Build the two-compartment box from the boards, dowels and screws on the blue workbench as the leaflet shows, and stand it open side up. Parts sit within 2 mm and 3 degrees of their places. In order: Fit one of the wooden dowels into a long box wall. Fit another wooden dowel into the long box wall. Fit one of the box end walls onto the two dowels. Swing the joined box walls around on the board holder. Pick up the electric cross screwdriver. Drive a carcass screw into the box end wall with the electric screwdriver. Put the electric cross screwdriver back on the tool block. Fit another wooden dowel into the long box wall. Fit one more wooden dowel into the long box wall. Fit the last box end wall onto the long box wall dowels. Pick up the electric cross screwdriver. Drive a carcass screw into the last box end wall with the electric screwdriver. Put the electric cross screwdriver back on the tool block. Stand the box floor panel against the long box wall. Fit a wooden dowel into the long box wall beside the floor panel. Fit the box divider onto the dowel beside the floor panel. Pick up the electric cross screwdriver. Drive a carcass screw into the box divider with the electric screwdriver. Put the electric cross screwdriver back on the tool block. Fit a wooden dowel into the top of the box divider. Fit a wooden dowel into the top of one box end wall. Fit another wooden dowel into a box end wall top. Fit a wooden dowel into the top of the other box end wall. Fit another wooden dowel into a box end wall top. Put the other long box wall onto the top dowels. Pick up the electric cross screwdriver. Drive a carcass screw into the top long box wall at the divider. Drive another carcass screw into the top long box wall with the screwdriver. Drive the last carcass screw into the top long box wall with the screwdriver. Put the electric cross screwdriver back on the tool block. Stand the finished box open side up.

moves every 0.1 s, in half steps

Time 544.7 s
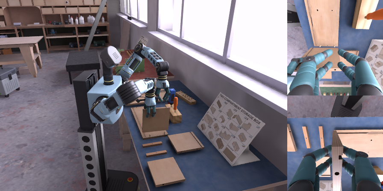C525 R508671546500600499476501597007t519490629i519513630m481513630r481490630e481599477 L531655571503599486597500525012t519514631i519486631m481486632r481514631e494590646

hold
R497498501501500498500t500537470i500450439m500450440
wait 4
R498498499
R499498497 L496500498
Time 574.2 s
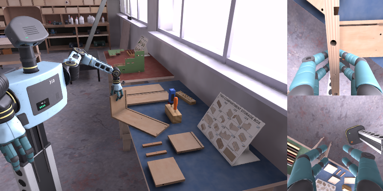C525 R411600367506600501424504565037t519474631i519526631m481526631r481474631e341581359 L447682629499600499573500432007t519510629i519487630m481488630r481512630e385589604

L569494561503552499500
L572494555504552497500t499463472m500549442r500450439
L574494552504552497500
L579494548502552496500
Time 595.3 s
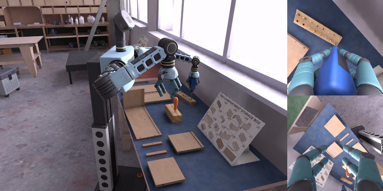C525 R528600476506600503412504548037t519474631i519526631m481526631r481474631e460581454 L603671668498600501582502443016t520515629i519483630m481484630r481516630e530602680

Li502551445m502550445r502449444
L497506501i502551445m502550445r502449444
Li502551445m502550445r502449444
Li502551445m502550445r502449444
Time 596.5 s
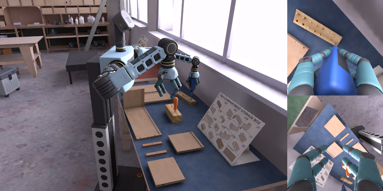C525 R528600475506600503412504548037t519474631i519526631m481526631r481474631e460581454 L603672668498600501582502443016t520515629i519483630m481484630r481516630e530602680

L496464503i503551444m503550444r503449443
L496458500i503551444m503550444r503449443
L496458498i503551444m503550444r503449443
L496454498i503551444m503550444r503449443e502478501
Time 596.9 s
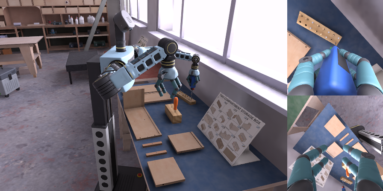C525 R528600476506600503412504548037t519474631i519526631m481526631r481474631e460581454 L603666669498600501582502443016t520515629i519483630m481484630r481516630e529600681

L498448499i503551444m503550444r503449443
L497446501i503551444m503550444r503449443
L497448501i503551444m503550444r503449443
L496458500i503551444m503550444r503449443
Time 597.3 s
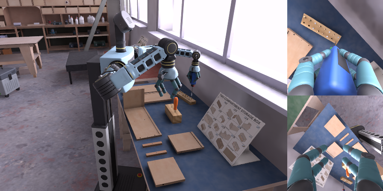C525 R528600476505600503412504548037t519474631i519526631m481526631r481474631e460581454 L603659669498600501582502443016t520515629i519483630m481484630r481516630e529597682

L496472498i503551444m503550444r503449443
Lt496464475i503551444m503550444r503449443
Li503551444m503550444r503449443
Li503551444m503550444r503449443
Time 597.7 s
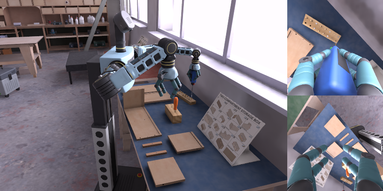C525 R528600476506600503412504548037t519474631i519526631m481526631r481474631e460581454 L603655668498600501582502443016t520515629i519483630m481484630r481516630e529595682

Li503551444m503550444r503449443
Li503551444m503550444r503449443
Li503551444m503550444r503449443
Li503551444m503550444r503449443
Li503551444m503550444r503449443
Li503551444m503550444r503449443
Li503551444m503550444r503449443
Li503551444m503550444r503449443
Li503551444m503550444r503449443 B496501500
Li503551444m503550444r503449443 B489501500
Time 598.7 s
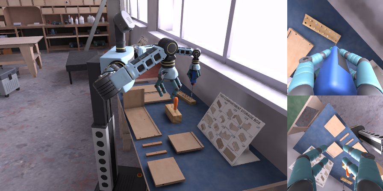C525 R528600476506600503412504548037t519474631i519526631m481526631r481474631e460581454 L603655668498600501582502443016t520515629i519483630m481484630r481516630e528595682

Li503551444m503550444r503449443 B481502500
Li503551444m503550444r503449443 B473504500
Li503551444m503550444r503449443 B465505500
Li503551444m503550444r503449443 B458506500
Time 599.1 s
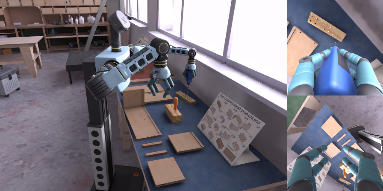C525 R517600478505600503412503548037t519474631i519526631m481526631r481474631e449582457 L593655671498600501582502443016t520515629i519483630m481484630r481516630e518595686

Li503551444m503550444r503449443 B452506500
Li503551444m503550444r503449443 B446507500
Li503551444m503550444r503449443 B441508499
Li503551444m503550444r503449443 B436509499
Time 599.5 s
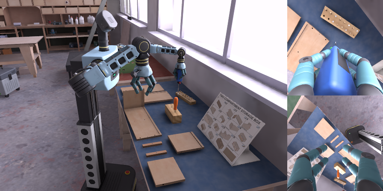C525 R496600485505600503412503548037t519474631i519526631m481526631r481474631e428582463 L572655678497600501582502443016t520515629i519483630m481484630r481516630e497595692

Li503551444m503550444r503449443 B432509500
Li503551444m503550444r503449443 B429509500
Li503551444m503550444r503449443 B428510500
Li503551444m503550444r503449443 B427510500
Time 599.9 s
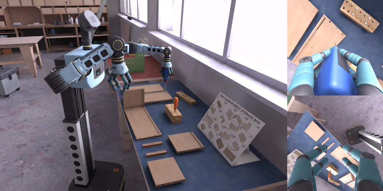C525 R467600493506600503413504548037t519474631i519526631m481526631r481474631e400582471 L543655686498600501582502443016t520515629i519483630m481484630r481516630e469595700

Li503551444m503550444r503449443 B426510500
Li503551444m503550444r503449443 B427510499
Li503551444m503550444r503449443 B429509499
Li503551444m503550444r503449443 B431509500
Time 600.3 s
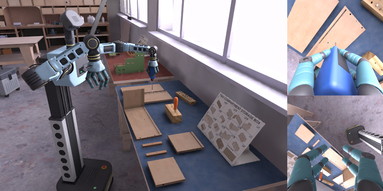C525 R441600501506600503413504548037t519474631i519526631m481526631r481474631e370581480 L518655693498600501582502443016t520515629i519483630m481484630r481516630e440595708

Li503551444m503550444r503449443 B434509500
Li503551444m503550444r503449443 B439508500
Li503551444m503550444r503449443 B444507500
Li503551444m503550444r503449443 B449507500
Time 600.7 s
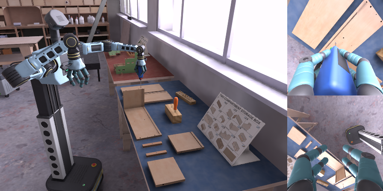C525 R412600509506600503413504548037t519474631i519526631m481526631r481474631e345581487 L489655702498600501582502443016t520515629i519483630m481484630r481516630e415596715

Li503551444m503550444r503449443 B455506500
Li503551444m503550444r503449443 B463505500
Li503551444m503550444r503449443 B470504500
Li503551444m503550444r503449443 B478503499
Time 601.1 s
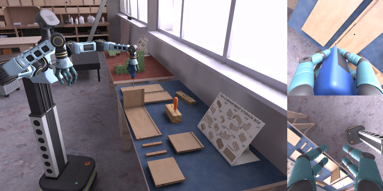C525 R396600514506600503413504548037t519474631i519526631m481526631r481474631e330581492 L473655706498600501582502443016t520515629i519483630m481484630r481516630e399596720

Li503551444m503550444r503449443 B486502500
Li503551444m503550444r503449443 B494501500
Li503551444m503550444r503449443
Li503551444m504550444r503449443
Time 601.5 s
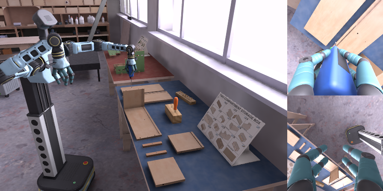C525 R393600515506600503413504549037t519474631i519526631m481526631r481474631e326581493 L470655707498600501582502443016t520515629i519483630m481484630r481516630e395596721

Li504551444m504550444r503449443
Li504551444m504550444r503449443
Li504551444m504550444r503449443
Li504551444m504550444r503449443
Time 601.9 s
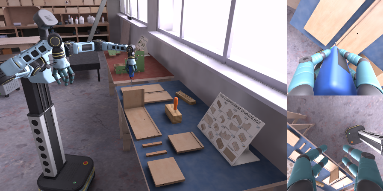C525 R393600515506600503413504549037t519474631i519526631m481526631r481474631e326582493 L470655707498600501582502443016t520515629i519483630m481484630r481516630e395595721

Li504551444m504550444r503449443
Li504551444m504550444r503449443
Li504551444m504550444r503449443
Li504551444m504550444r503449443
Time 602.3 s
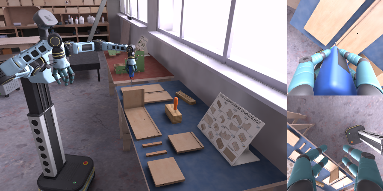C525 R393600515506600503413504549037t519474631i519526631m481526631r481474631e326581493 L470655707498600501582502443016t520515629i519483630m481484630r481516630e395596721

Li504551444m504550444r503449443
Li504551444m504550444r503449443
R496496503500498500500t499498500i500502500m500502500r500498500 L495496497i504551444m504550444r503449443
R494482524496486495500 L477492479495492509500i504551444m504550444r503449443
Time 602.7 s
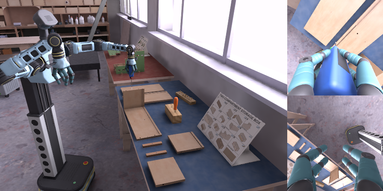C525 R393600515506600503413504548037t519473631i519527631m481526631r481474631e326581493 L470655707498600501582502443016t520515629i519483630m481484630r481516630e395595721

R493462551489472492500 L453488456489484519500i504551444m504550444r503449443
R488440580481456485500 L424480431484476534500i504551444m504550444r503449443
R486424602477446483500 L401474414479470548500i504551444m504550444r503449443
R483416611474440481500 L388472405477468556500i504551444m504550444r504449443
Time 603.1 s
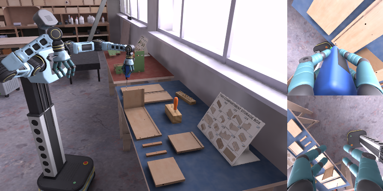C525 R393593523511599497406511533040t518472631i519528631m481528631r481472631e328576494 L462654699486599494586509450016t520515629i519483630m481484630r481516630e394596722

R483414616474436481500 L384470400475470562500i504551444m504550444r504449443
R483414614474436481500e530416537 L384470400475474564500i504551444m504550444r504449442
R485416615476436482500e526414544 L386470399473478567500i504551444m504550444r504449442
R483416614476436482500 L388472400471482566500i504551444m504550444r504449442
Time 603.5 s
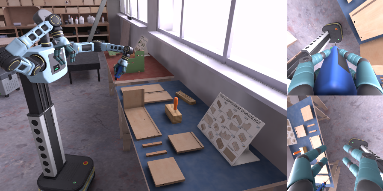C525 R391578543526596487403525492040t518472631i519528631m481528631r481472631e333563500 L440649681454585475586535463016t520515629i519483630m481484630r481516630e394598723

R483414616477434480500 L392472402466486566500i504551444m504550444r504449442
R483414616475434479500 L397472405463490564500i504551444m504550444r504449442
R483414616475434479500 L402472408460490565500i504551444m504550444r504449442
R483414614475436479500 L409474412461492563500i504551444m504550444r504449442
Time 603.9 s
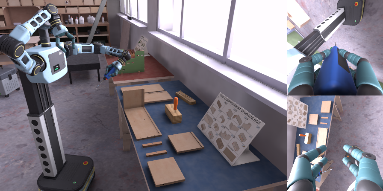C525 R389564562541590485417530454040t518472631i519528631m481528631r481472631e338550509 L423644665431558457572556460016t520515629i519483630m481484630r481516630e393603723

R485414615475436479500e516434570 L413474416459492562500i504551444m504550444r504449442e496536495
R484414612475434479500e513440573 L418474421459494562500i504551444m504550444r504449442
R484414612475434479500e512444575 L422474426458494561500i504551444m504550444r504449442
R484414612475434479500e513452576 L426474430459494562500i504551444m504550444r504449442
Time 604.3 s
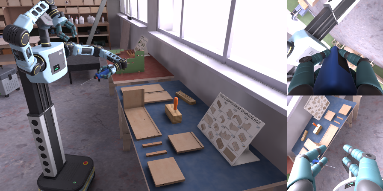C525 R387550581555583490442529423040t518472631i519528631m481528631r481472631e340540521 L409639651418521446552568448016t520515629i519483630m481484630r481516630e392609722

R484414612475436479500e512456577 L429474434459492562500i504551444m504550444r504449442
R484414612475436479500e512462579 L431476438461494563500i504551444m504550444r504449442
R484414612475434479500e511466581 L435478440463494564500i504551444m504550444r504449442
R484414612475434479500e508470582 L439482444465496565500i504551444m504550444r504449442
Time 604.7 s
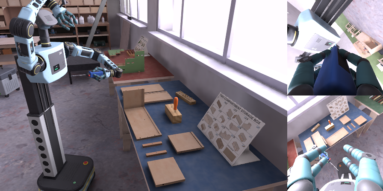C525 R386535600565576499476520405040t518472631i519528631m481528631r481472631e342532535 L398635641420480444529569434016t520515629i519483629m481484630r481516630e390617721

R485414610475434479500 L440484447466496566500i504551444m504550444r504449442
R487420602477440480500 L444484449469500565500i504551444m504550444r504449442
R489428592478446481500 L445486450471502566500i504551444m504550444r504449442
R490442572484456484500 L448488453473506567500i504551444m504550444r504449442
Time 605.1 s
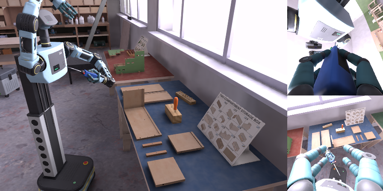C525 R384524615570571511508508401040t518472631i519528631m481528631r481472631e343528549 L391632634432447449508564423016t520515629i519483629m481484630r481516630e387627717

R492456553489466487500 L451492455473510567500i504551444m504550444r504449442
R493472530 L457494458474516565500i504551444m504550444r504449442
R495484513498490495500 L460496460475520564500i504551444m504550444r504449442
L464500462474524561500i504551444m504550444r504449442
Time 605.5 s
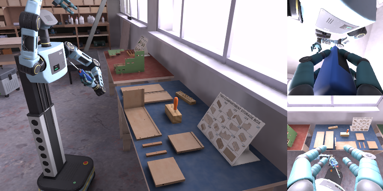C525 R383517625571568519526500403040t518472631i519528631m481528631r481472631e343528555 L383630627459416466477546414016t520515629i519483629m481484630r481516630e383639709

L466502466470526559500i504551444m504550444r504449442
L472506469469530556500i504551444m504550444r504449442e473556424
L475510470467532553500i504551444m504550444r504449442e472550421
L478512474468532546500i504551444m504550444r504449442
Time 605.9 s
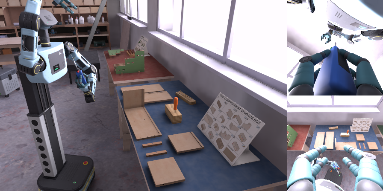C525 R383516625572567520527500404040t518472631i519528631m481528631r481472631e343528555 L380630623482403483455523414016t520515628i519483629m481484630r481516630e378648697

L482512479470528538500i504551444m504550444r504449442
L486508488479518525500i504551444m504550444r504449442e469528456
Li504551444m504550444r504449442
Li504551444m504550444r504449442
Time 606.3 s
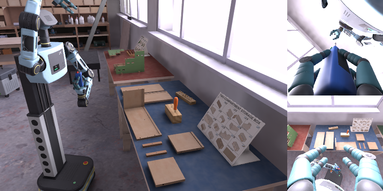C525 R383516624572567520527500404040t518472631i519528631m481528631r481472631e343528555 L378632620501400500440499420016t520515628i519483629m481484630r481516630e374653688

R497500501 Li504551444m504550444r504450442
L497498501500500500500i504551444m504550444r504450442
L498498499i504551444m504550444r504450442
Li504551444m504550444r504450442
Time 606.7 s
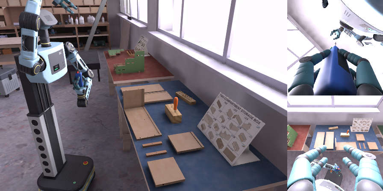C525 R384516625572567520527500404040t518472631i519528631m481528631r481472631e343528555 L378632620502400501440498420016t520515628i519483629m481484630r481516630e373654688

R496506500e498506499 L498504499i504551444m504550444r504450442e500506500
R496514500e498516499 L497512501i504551444m504550444r504450442e500516500
R497526501e500528500 L497524501i504551444m504550444r504450442e500528500
R497536501e500538500 L497534501i504551444m504550444r504450442e500538500
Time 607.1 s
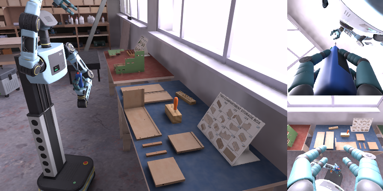C525 R383519625572567520527500404040t518472631i519528631m481528631r481472631e343529554 L378634620502400501440498420016t520515628i519483629m481484630r481516630e373656688

R497548501e501546498 L498546499i504551444m504550444r504450442e501546498
R496556498e503552495 L498554499i504551444m504550444r504450442e499552497
R496562498e505556491 L496560498i504551444m504550444r504450442e498556495
R496562498e504556493 L496560498i504551444m504550444r504450442e497556496
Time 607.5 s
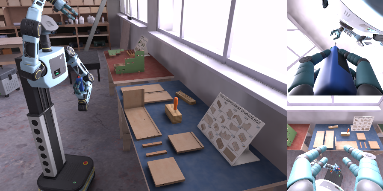C525 R384527625572567520527500404040t518472631i519528631m481528631r481472631e343537554 L378643620502400501440498420016t520515628i519483629m481484630r481516630e373664688

R496558500e502556496 L496556500i504551444m504550444r504450442e499554497
R496554500e501554498 L497552501i504551444m504550444r504450442e500554500
R497554501e500554500 L497552501i504551444m504550444r504450442e500554500
R497552501e500554500 L497550501i504551444m504550444r504450442e502554501
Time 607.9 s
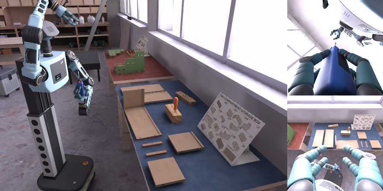C525 R383537625572567520527500404040t518472631i519528631m481528631r481472631e343546553 L378653620502400501440498420016t520515628i519483629m481484630r481516630e373673687

R497554501e500554500 L498552499i504551444m504550444r504450442e502554501
R496552500e500554500 L498548499i504551444m504550444r504450442e502554501
R496554500e501554498 L498552499i504551444m504550444r504450442e500554500
R496552500e501554498 L497550501i504551444m504550444r504450442e500554500
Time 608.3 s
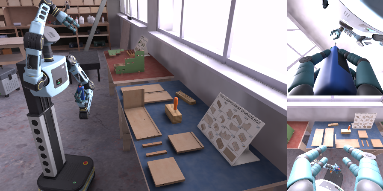C525 R383546625572567520527500404040t518472631i519528631m481528631r481472631e343555553 L378661620502400501440498420016t520515628i519483629m481484630r481516630e373681687

R496552500e500554500 L497550501i504551444m504550444r504450442e500554500
R497550501e500554500 L497550501i504551444m504550444r504450442e502554501
R497550501e499554502 L498548499i504551444m504550444r504450442e502554501
R497554501e501554498 L498552499i504551444m504550444r504450442e502554501
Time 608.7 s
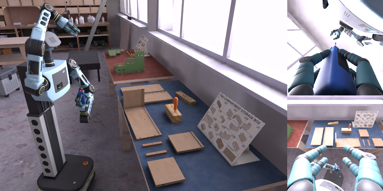C525 R383554625572567520527500404040t518472631i519528631m481528631r481472631e343564554 L378670620502400501440498420016t520515628i519483629m481484630r481516630e373690687

R496554500e501554498 L498550499i504551444m504550444r504450442e502554501
R496556498e502556496 L497554501i504551444m504550444r504450442e500554500
R496552498e500556500 L497552501i504551444m504550444r504450442e502554501
R498554499e500556500 L497552501i504551444m504550444r504450442e502556501
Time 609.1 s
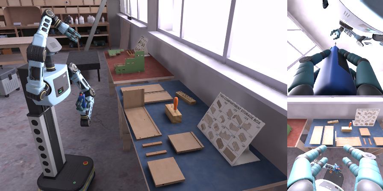C525 R383563625572567520527500404040t518472631i519528631m481528631r481472631e343573553 L378679620502400501440498420016t520515628i519483629m481484630r481516630e373699687

R497554501e500556500 L498552499i504551444m504550444r504450442e502556501
R497554501e502556501 L498552499i504551444m504550444r504450442e500556500
R497554501e501556498 L498554499i504551444m504550444r504450442e500556500
R496556500e501556498 L497554501i504551444m504550444r504450442e500556500
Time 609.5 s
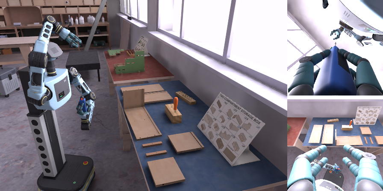C525 R384572625572567520527500404040t518472631i519528631m481528631r481472631e343582553 L378688620502400501440498420016t520515628i519483629m481484630r481516630e373708687

R496554500e500556500 L497552501i504551444m504550444r504450442e500554500
R496554500e500556500 L497552501i504551444m504550444r504450442e500554500
R497554501e500554500 L498552499i504551444m504550444r504450442e500554500
R497554501e500554500 L498552499i504551444m504550444r504450442e500554500
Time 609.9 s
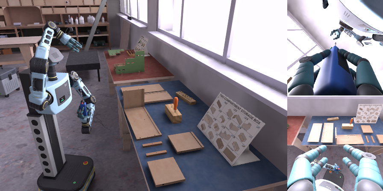C525 R383581625572567520527500404040t518472631i519528631m481528631r481472631e343591553 L378697620502400501440498420016t520515628i519483629m481484630r481516630e373717687

R498548499e499554502 L498546499i504551444m504550444r504450442e502552501
R498540499e498552508 L497538501i504551444m504550444r504450442e504550505
R497530501e498542508 L497528501i504551444m504550444r504450442e503540506
R497520501e499528506 L497518501i504551444m504550444r504450442e503528504
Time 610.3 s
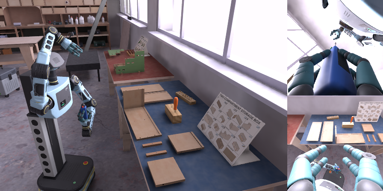C525 R384589625572567520527500404040t518472631i519528631m481528631r481472631e343599554 L378704620502400501440498420016t520515628i519483629m481484630r481516630e373725688

Li504551444m504550444r504450442
Li504551444m504550444r504450442
R496500500 Li504551444m504550444r504450442
L500498500i504551444m504550444r504450442
Li504551444m504550444r504450442
